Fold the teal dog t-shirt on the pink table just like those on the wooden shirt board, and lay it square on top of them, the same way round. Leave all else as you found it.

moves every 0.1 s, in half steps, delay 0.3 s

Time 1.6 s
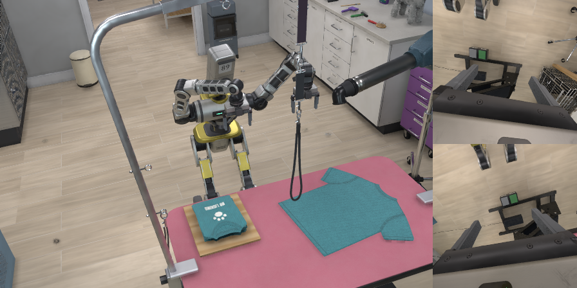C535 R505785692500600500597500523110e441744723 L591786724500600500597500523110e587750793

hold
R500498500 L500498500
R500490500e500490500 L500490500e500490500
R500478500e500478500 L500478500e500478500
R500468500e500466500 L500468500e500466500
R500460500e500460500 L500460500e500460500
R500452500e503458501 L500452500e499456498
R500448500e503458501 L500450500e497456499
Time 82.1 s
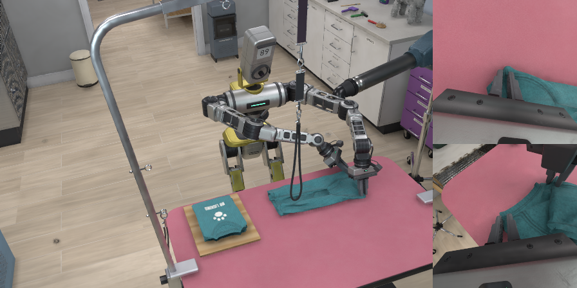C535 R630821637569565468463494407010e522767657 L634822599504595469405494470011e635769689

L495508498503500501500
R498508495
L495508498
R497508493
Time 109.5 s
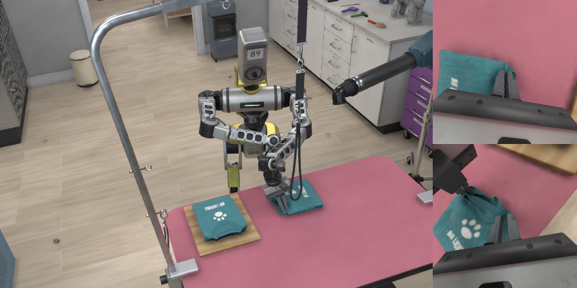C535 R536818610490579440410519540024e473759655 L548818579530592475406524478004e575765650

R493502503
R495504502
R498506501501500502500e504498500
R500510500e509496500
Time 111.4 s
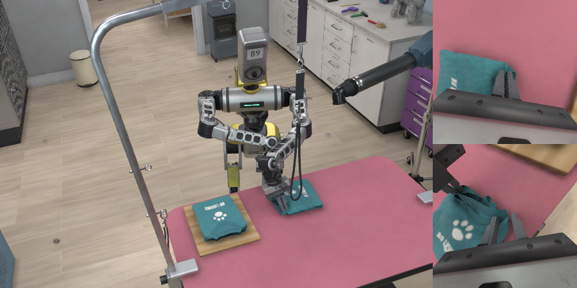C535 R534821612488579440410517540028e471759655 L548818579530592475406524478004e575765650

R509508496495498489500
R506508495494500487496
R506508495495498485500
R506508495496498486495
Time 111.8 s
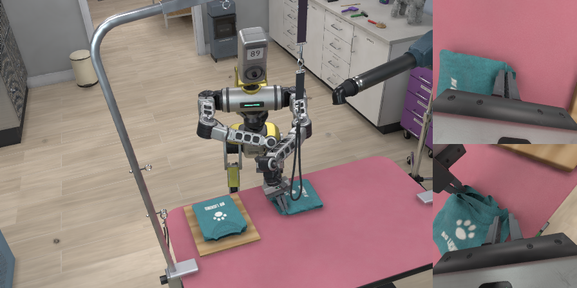C535 R535821611492579439411522540018e470760655 L548818579530592475406524478004e575765650

R508510494496498486500
R506508495495500489497
R508508494
hold
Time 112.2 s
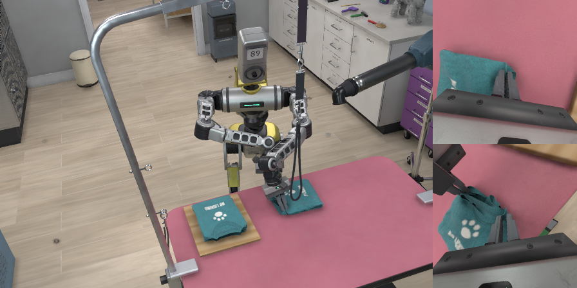C535 R535821611499577436413532539010e467761655 L548818579530592475406524478004e575765650

R505506496
hold
hold
hold
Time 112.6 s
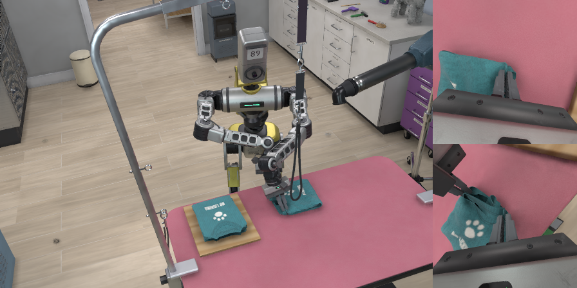C535 R536821610502575434415535538006e466762655 L548818579530592475406524478004e575765650

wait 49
R504496498503500501500 L502496499
R506486499504500505500 L502488499
R506476499503500507500 L502484499
R504472500503500507500 L503484501
R503474501503500507500 L503486501
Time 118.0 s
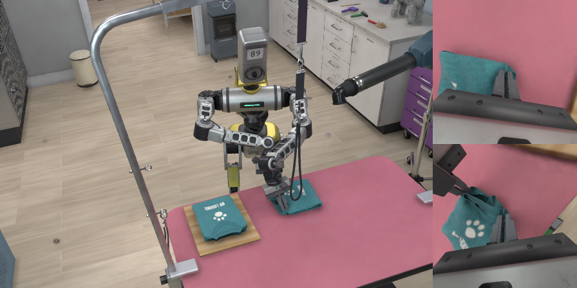C535 R537820610501576435414535539006e466762655 L548818579530592475406524478004e575765650

R503474501503500507500 L503486501
R503474501503500507500 L503484501
R503476501503500507500 L502484499
R503484501
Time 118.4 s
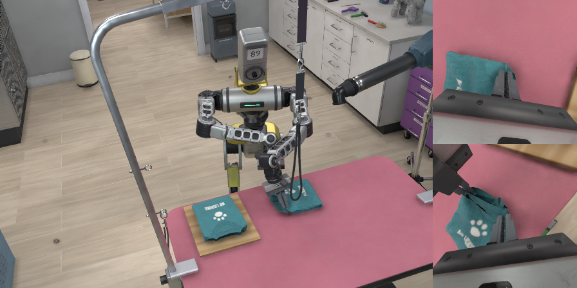C535 R538815610497578437413529539005e469758655 L549814579530592475406524478004e576763650

L500498500
hold
hold
hold
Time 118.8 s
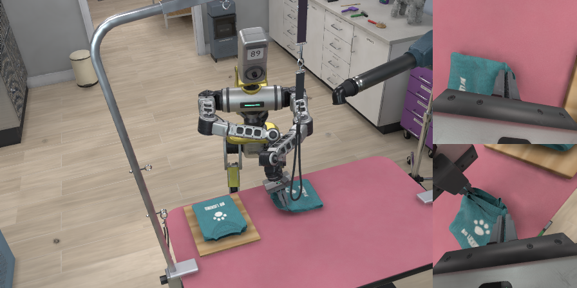C535 R538811610494579438412525540005e471756656 L549812579530592475406524478004e576762650

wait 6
R500500500501498502500
hold
R500500500500500500500
hold
hold
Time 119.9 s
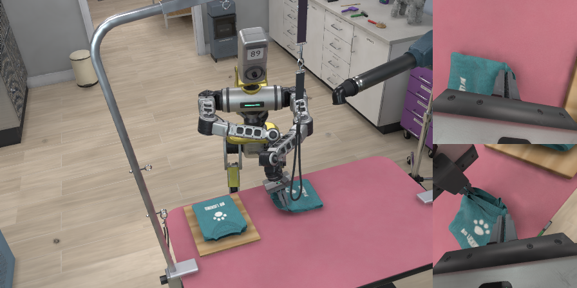C535 R538811610494579438411524539005e471756656 L549812579530592475406524478004e576762650

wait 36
R505480502499498503500 L505480502498498505500e518482501
R511460504498496505500 L513460505496496511500
R512450508499496507500e512466508 L517450508497496512500
R510452507499496507500 L515452509497496512500
R504452505498496505500 L510452508497496512500
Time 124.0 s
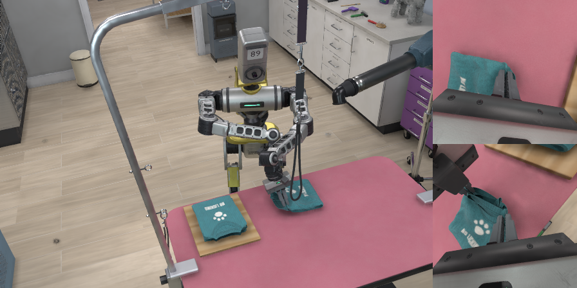C535 R538810610494578438411524539005e472755656 L549811579529592475405523477004e577761650

R502452505498494505500 L510450508497494512500
R499450507497490508500 L509448511495490513500
R494448507498486510500 L510448513496486515500
R491446509497482508500 L509448516496484515500
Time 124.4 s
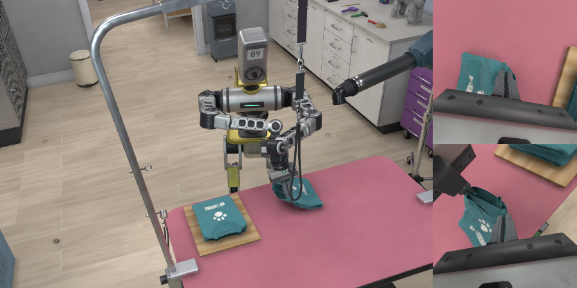C535 R541799612492577437409520536005e474748657 L552800581521594473405514474004e586755651

R488448508497482508500 L507448516494482516500
R486450508497484508500 L505450520493482514500
R484452509495482509500 L501452522493482514500e525476511
R480454509493478510500 L497456521493478514500
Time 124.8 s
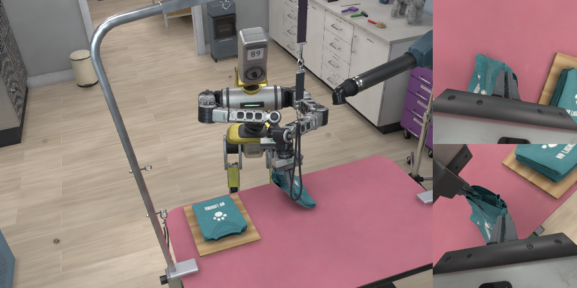C535 R540788613494576435405515526005e471742659 L554789584513595472406503465004e593751653

R474458510493472510500 L494458525493474514500
R468462508493470510500 L493462527494472516500
R466464507494470511500 L492464530494470516500
R466466507493472510500 L491468533493470514500
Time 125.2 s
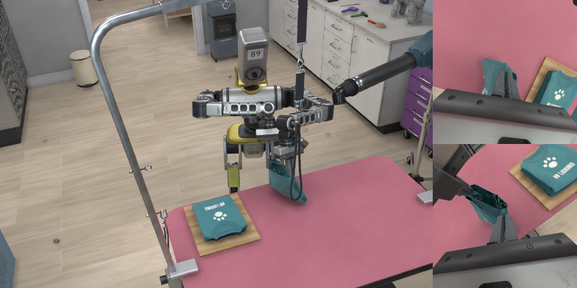C535 R536778615499573432401509512005e465737661 L555779588508595468413491452004e599747655

R464472508492472510500 L492470535493472514500
R463476506491470509500 L490476535492472512500
R463478506490468507500 L487480534492470510500
R463482506492468506500e431506527 L483482536489470509500
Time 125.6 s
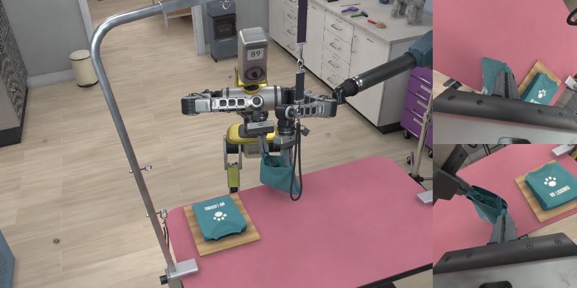C535 R529770617509570429401502490005e453734664 L553771595504593465427479435004e603744657

R463484506492468506500 L482482537489470509500
R466484507490468507500 L481484540490470511500e501482506
R467486504489470505500 L478486539492470510500
R469488503489470505500 L480490538492470510500
